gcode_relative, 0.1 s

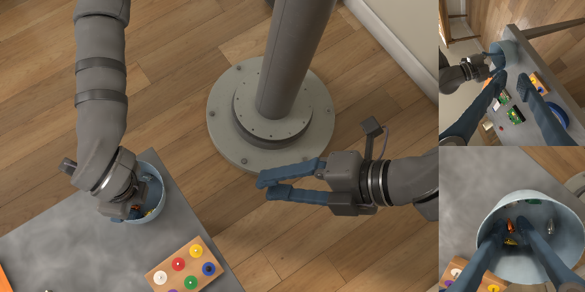R 668 4 20, 3 2 -100, -90 -43 -3, 17. L 517 209 195, 34 -69 -64, 1 69 -73, 17. Camera 697 232 859, -26 -19 -95, -59 81 1

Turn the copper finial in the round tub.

T1 G91 G1 X-1.6 Y-0.8 Z-0.2 A0.0 B0.3 C3.6 S16.7
